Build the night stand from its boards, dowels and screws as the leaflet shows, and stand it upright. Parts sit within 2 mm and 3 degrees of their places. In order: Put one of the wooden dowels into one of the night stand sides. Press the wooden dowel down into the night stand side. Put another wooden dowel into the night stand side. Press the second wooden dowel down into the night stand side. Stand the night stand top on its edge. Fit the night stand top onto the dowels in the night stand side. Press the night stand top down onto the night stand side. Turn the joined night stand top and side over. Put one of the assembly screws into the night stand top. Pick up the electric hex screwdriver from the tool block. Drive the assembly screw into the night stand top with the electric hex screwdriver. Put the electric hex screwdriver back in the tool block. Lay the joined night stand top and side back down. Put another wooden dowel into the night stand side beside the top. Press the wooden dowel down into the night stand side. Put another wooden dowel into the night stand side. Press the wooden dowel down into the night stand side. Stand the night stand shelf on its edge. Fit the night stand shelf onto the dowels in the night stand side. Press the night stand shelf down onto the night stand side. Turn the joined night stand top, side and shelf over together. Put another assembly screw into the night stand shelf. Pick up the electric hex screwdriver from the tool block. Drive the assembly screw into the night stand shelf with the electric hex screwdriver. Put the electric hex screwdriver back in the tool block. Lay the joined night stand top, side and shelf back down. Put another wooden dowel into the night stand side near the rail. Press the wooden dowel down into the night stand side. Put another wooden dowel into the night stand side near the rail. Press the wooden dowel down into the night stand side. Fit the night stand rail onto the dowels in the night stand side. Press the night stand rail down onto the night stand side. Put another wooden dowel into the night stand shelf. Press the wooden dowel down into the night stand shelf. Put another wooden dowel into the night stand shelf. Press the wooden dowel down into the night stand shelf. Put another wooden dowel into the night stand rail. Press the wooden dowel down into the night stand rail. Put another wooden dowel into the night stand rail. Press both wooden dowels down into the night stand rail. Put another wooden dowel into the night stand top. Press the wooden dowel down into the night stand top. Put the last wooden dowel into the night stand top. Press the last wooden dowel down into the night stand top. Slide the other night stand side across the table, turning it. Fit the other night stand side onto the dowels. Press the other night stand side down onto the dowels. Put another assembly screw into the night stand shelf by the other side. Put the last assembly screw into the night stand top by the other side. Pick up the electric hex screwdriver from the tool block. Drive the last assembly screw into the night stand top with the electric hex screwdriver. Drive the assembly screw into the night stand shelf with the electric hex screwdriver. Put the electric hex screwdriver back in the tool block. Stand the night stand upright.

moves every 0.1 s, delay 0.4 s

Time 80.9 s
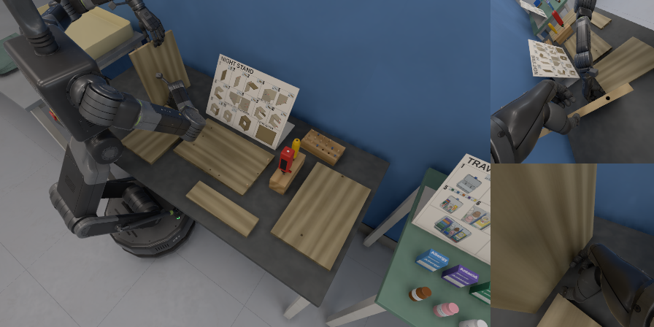C556 R401760527447584509536513592029t515514624i517572625m506544574r490540566l478539560e445701427 L391688544489599509419486557028t516469622i521426625m504426625r488425622l473423609e304658555

Ri499507500 Lt503497500
Ri500507500 Lt503495500
Lt503493499
Ri500506501
Lt503492499
Ri501505501 L504502495t503492499
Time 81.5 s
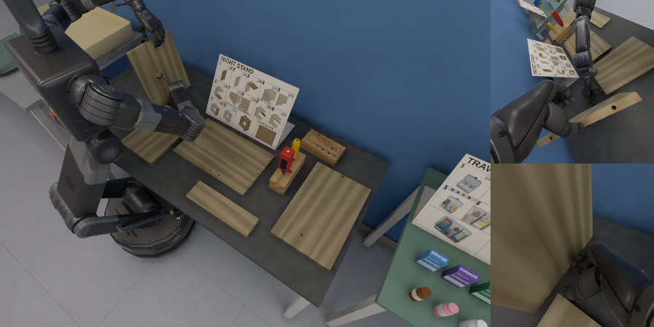C556 R401760527447584509536513592032t515514624i515578625m506544574r490540566l478539560e445701427 L390689544489599509419486557044t515485625i521426625m504426625r488425622l473423609e304658555

L509500492t503491499
L515498487t503491499e514498502
R500499500 L520497484t503491499
R501499499 L524497482t503491499
R502499498 L525498481
R502498498 L522498483t501496500
R503498498 L518499486
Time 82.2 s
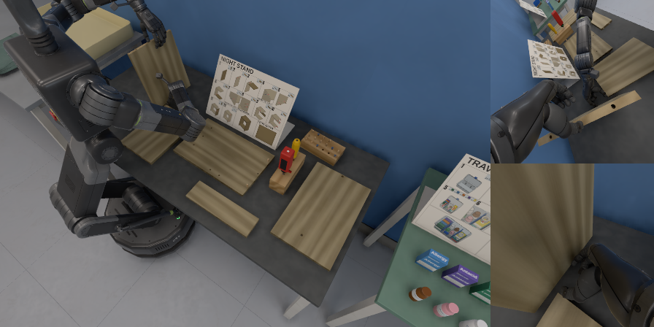C556 R401760527447584509536513592033t515514624i514580626m506544574r490540566l478539560e445701427 L393688542489599509419486557042t515482624i521426625m504426625r488425622l473423609e307658556

R503497498i501500499 L513500489t499501501
R502497498i501498499 L509500492t498503501
R501495498i500496500 L506498495t498504501
R501494498i499497500 L503496498t497504501
R502492498 L501494499t497504500
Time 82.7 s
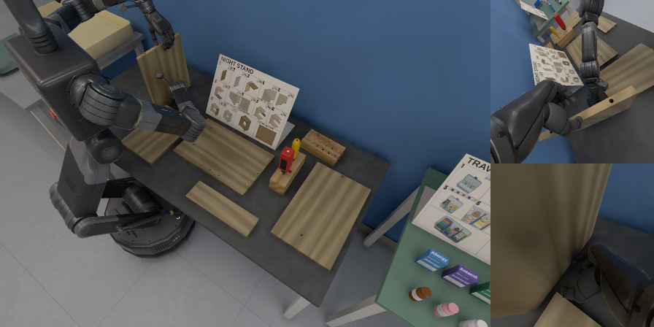C556 R402760526447584509536513592034t515514624i515583626m506544574r490540566l478539560e446701426 L404687534489599508419486557033t518474623i521426625m504426625r488425622l473423609e319658556

R502492498 L499491498
R501493498 L499492498
hold
hold
hold
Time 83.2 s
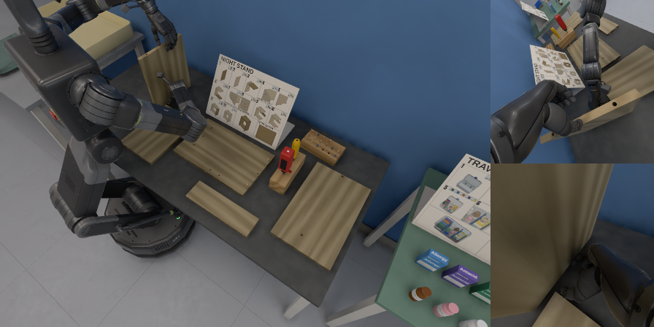C556 R403758526447584509536513592033t515514624i515580625m506544574r490540566l478539560e447700426 L407686533489599508419486557039t515479625i521426625m504426625r488425622l473423609e322658556

hold
hold
L500499497
L500499496
hold
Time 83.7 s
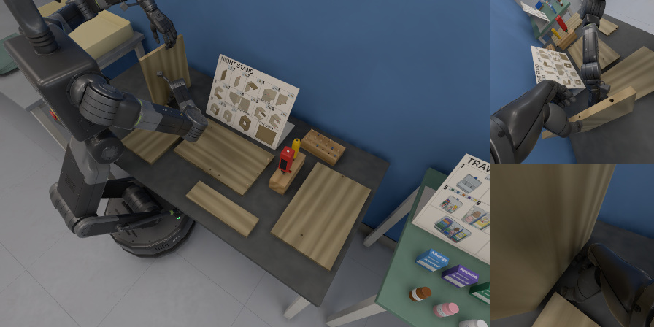C556 R403756526447584509536513592032t515514624i515579625m506544574r490540566l478539560e448700425 L406684533489599508419486557040t515481624i521426625m504426625r488425622l473423609e322657556

hold
hold
hold
hold
hold
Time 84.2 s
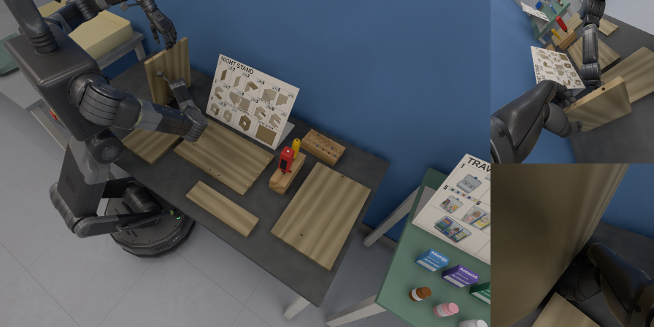C556 R403756526447584509536513592032t515514624i515579625m506544574r490540566l478539560e447700425 L406684532489599508419486557040t515481624i521426625m504426625r488425622l473423609e322657556

hold
hold
hold
hold
hold
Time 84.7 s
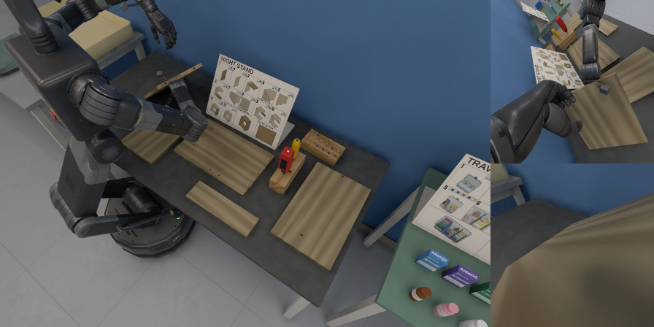C556 R403756526447584509536513592032t515514624i515579625m506544574r490540566l478539560e447700425 L406684532489599508419486557040t515481624i521426625m504426625r488425622l473423609e322657556

R502489498 L500497498
R504481496 L500495498
R506474496 L500493498
R505477495 L500494499
R503483497 L500495499
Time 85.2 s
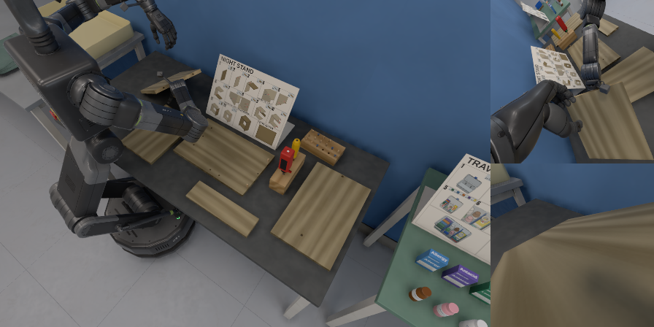C556 R403756526446584510536512592032t515514624i515579625m506544574r490540566l478539560e447700425 L406684532489599508419486557040t515481624i521426625m504426625r488425622l473423609e322657556

hold
hold
hold
R500498499
hold
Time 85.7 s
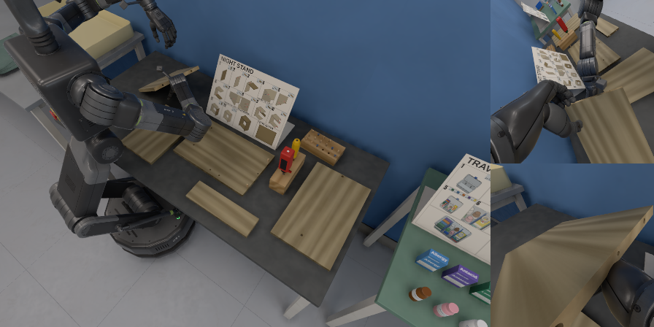C556 R405748524446584510536513592032t515514624i515579625m506544574r490540566l478539560e451697423 L407682532489599508419486557040t515481624i521426625m504426625r488425622l473423609e323656556

Rt500499500i500502500m500500501
Rt500492501i501508501m499502515r500499507l501499502
Rt500485501i501519501m498520539r499502529l502497517
Rt500478499i505520500m498543547r495535552l498515542
Rm499552532r497558546l493550544
